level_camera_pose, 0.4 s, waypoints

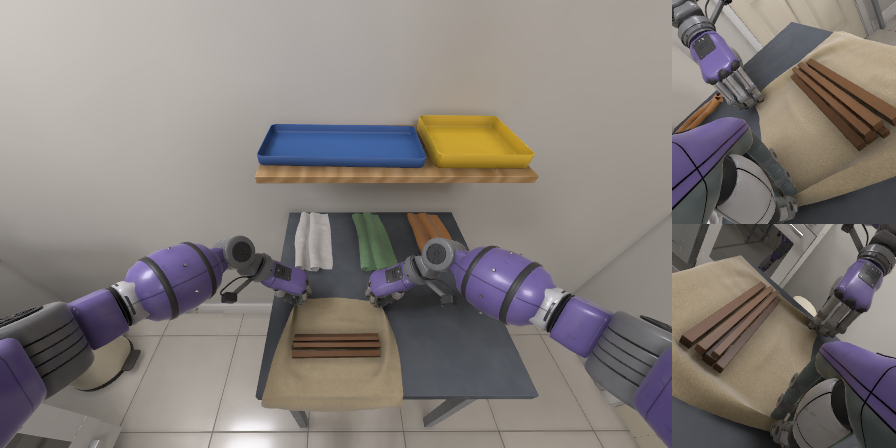R 118 612 331, 0 100 9, -100 0 -1, 0, tips 16 44 122, 21 56 125, 4 53 124, -12 51 122. L -107 611 336, 0 100 8, -100 0 0, 0, tips 16 -44 122, 21 -57 125, 4 -54 124, -13 -51 122. Base. Head 0 45. Camera 631, 0 70 71, 100 0 0
R529653333500600509400500499000t500500500i500500500m500500500r500500500 L473653334500600508400500500000t500500500i500500500m500500500r500500500 B500500500 E500500

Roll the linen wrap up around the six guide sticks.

R530653339500600510400500500000t501508497i500493497m500498499 L473653339500600509400500500000t501492497i500508497m500501499 E500498
